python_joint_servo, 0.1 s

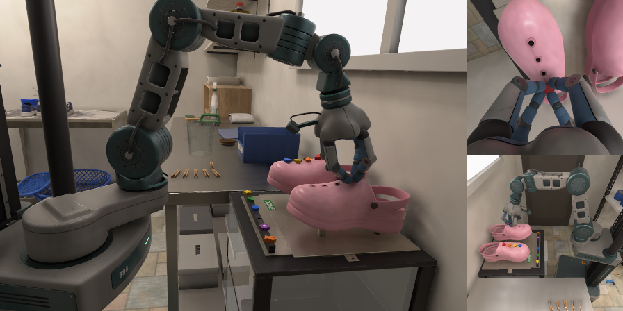R joints -55 53 12 94 -8 56 -34, 611 175 152, 31 8 -95, 69 67 29, 10, tips 0 -12 156, 21 0 159, 0 18 157, -13 0 156. Torso joints 568. Base. Camera 425 -481 366, -10 96 -27, 99 12 3
arm.servo_j([-0.954, 0.932, 0.208, 1.639, -0.133, 0.970, -0.601])
arm.gripper.move(0.010)
arm.move_thumb(0.000, -0.012, 0.156)
arm.move_index(0.021, 0.000, 0.159)
arm.move_middle(0.000, 0.018, 0.157)
arm.move_ring(-0.013, 0.000, 0.156)
torso.move(0.568)
base.move(0.000, 0.000, 0.000)

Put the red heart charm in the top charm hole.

arm.servo_j([-0.954, 0.932, 0.208, 1.640, -0.131, 0.969, -0.601])
arm.gripper.move(0.000)
arm.move_thumb(0.001, -0.011, 0.156)
arm.move_index(0.017, 0.000, 0.157)
arm.move_middle(0.001, 0.015, 0.156)
arm.move_ring(-0.012, 0.001, 0.156)
